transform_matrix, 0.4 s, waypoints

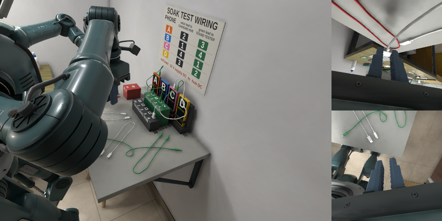R 332 -217 312, 6 3 -100, 44 -90 0, 13. L 350 298 59, -36 53 -77, -83 -56 0, 15. Base. Camera 192 -689 606, 49 68 -55, 85 -51 14
right matrix: 0.895 0.442 0.062 0.332 0.441 -0.897 0.031 -0.217 0.070 0.000 -0.998 0.312; gripper: 0.013
left matrix: 0.433 -0.826 -0.360 0.350 -0.636 -0.563 0.528 0.298 -0.639 0.000 -0.770 0.059; gripper: 0.015
base: 0.000 0.000 0.000

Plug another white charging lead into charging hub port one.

right matrix: 0.895 0.442 0.062 0.332 0.441 -0.897 0.030 -0.217 0.069 0.001 -0.998 0.312
left matrix: 0.764 -0.402 -0.505 0.371 -0.331 -0.916 0.229 0.357 -0.555 -0.008 -0.832 0.109; gripper: 0.000
